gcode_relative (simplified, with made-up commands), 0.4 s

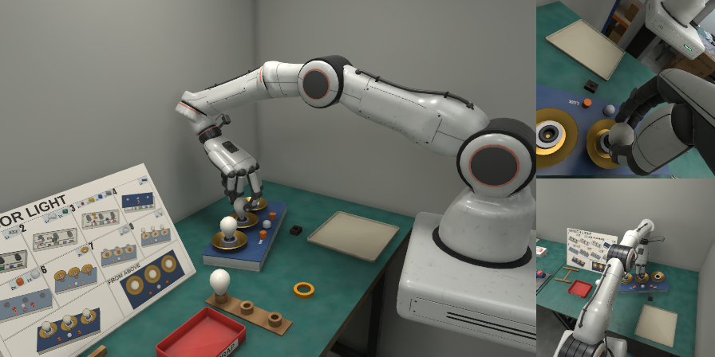R 653 -133 108, -1 -2 -100, -98 18 0, 34, tips 21 37 176, 34 91 178, 8 93 178, -14 60 80, -31 59 72. Base. Camera 151 775 594, 39 -84 -37, -91 -41 -1

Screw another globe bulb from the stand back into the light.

G91 G1 X-1.6 Y0.9 Z0.6 A0.2 B0.1 C-35.8 S19.5
M100 (thumb) -1.4 -8.9 2.0
M100 (index) 0.6 3.5 0.6
M100 (middle) 0.3 4.8 1.5
